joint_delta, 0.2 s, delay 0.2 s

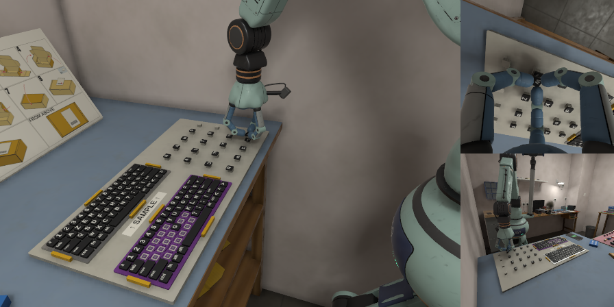R joints 25 31 108 7 32 -112, 407 -208 31, 1 -1 -100, 16 99 0, 13, tips 0 -15 133, 13 7 133, -12 7 133. Torso joints 249. Base. Camera 180 513 435, 31 -80 -52, -94 -35 -2

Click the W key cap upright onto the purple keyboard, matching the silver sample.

R363464565467467891487t500504498i493497496m507497496
